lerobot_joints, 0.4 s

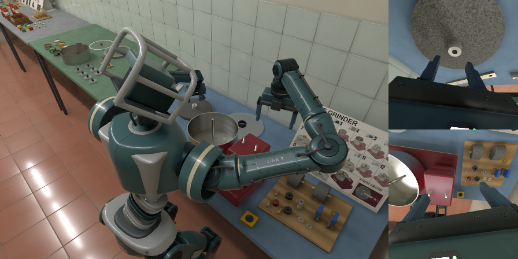R joints 125 57 -97 105 114 -106 40, 399 -270 347, -1 0 -100, 18 -98 0, 110. L joints 92 25 -116 53 83 -67 -96, 658 306 82, 25 30 -92, -77 64 0, 56. Torso joints 327. Base. Camera -360 -504 952, 59 48 -65, 60 -80 -4
{"right_j1.pos": 124.7, "right_j2.pos": 57.1, "right_j3.pos": -97.3, "right_j4.pos": 105.3, "right_j5.pos": 114.5, "right_j6.pos": -106.2, "right_j7.pos": 40.3, "right_grip.pos": 100, "left_j1.pos": 92.0, "left_j2.pos": 25.4, "left_j3.pos": -115.7, "left_j4.pos": 53.4, "left_j5.pos": 82.6, "left_j6.pos": -67.2, "left_j7.pos": -96.0, "left_grip.pos": 51, "t1.pos": 326.8, "forward.pos": 0.0, "left.pos": 0.0, "turn_left.pos": 0.0}

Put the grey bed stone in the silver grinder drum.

{"right_j1.pos": 124.5, "right_j2.pos": 57.2, "right_j3.pos": -97.4, "right_j4.pos": 105.5, "right_j5.pos": 114.4, "right_j6.pos": -106.0, "right_j7.pos": 40.3, "right_grip.pos": 100, "left_j1.pos": 88.9, "left_j2.pos": 24.0, "left_j3.pos": -117.3, "left_j4.pos": 51.0, "left_j5.pos": 82.7, "left_j6.pos": -63.7, "left_j7.pos": -95.3, "left_grip.pos": 51, "t1.pos": 328.6, "forward.pos": 0.0, "left.pos": -0.1, "turn_left.pos": 0.0}
